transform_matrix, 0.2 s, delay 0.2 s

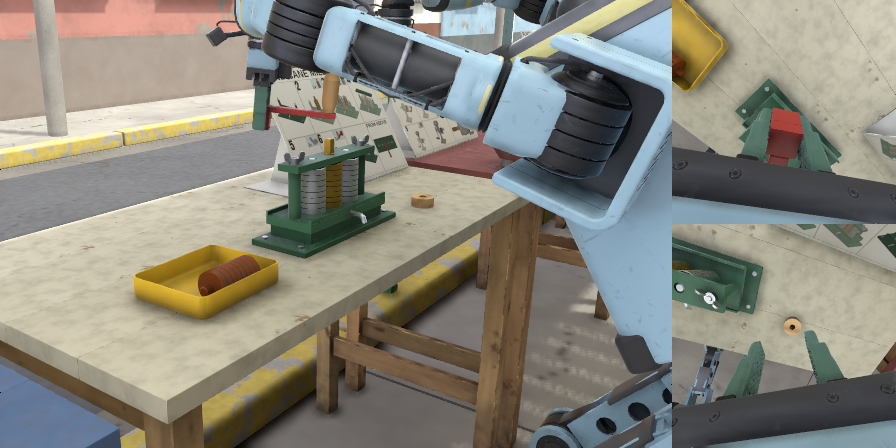R 537 -212 1047, -1 0 -100, 45 -89 -1, 46. L 621 115 1013, 9 5 -99, 51 -86 0, 28. Base. Camera -100 1039 1201, 50 -81 -30, -85 -53 1
right matrix: 0.894 0.447 -0.005 0.537 0.447 -0.894 0.004 -0.212 -0.003 -0.006 -1.000 1.047; gripper: 0.046
left matrix: 0.855 0.512 0.086 0.621 0.509 -0.859 0.052 0.115 0.101 -0.001 -0.995 1.013; gripper: 0.028
base: 0.000 0.000 0.000

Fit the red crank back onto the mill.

right matrix: 0.894 0.447 -0.005 0.537 0.447 -0.894 0.004 -0.212 -0.003 -0.006 -1.000 1.048
left matrix: 0.969 0.244 0.042 0.585 0.243 -0.970 0.010 0.060 0.043 0.001 -0.999 1.013; gripper: 0.015
